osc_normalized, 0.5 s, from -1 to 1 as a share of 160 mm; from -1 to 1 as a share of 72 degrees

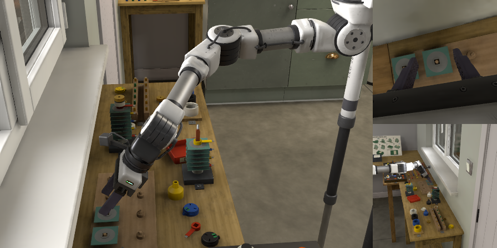R 912 337 59, 58 -1 -81, -1 -100 0, 65. Base. Camera 795 1219 737, -7 -87 -48, -100 8 0

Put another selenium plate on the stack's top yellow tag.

[0.005, -0.002, -0.021, 0.000, 0.000, 0.000, -0.18, 0.000, 0.000, 0.000]
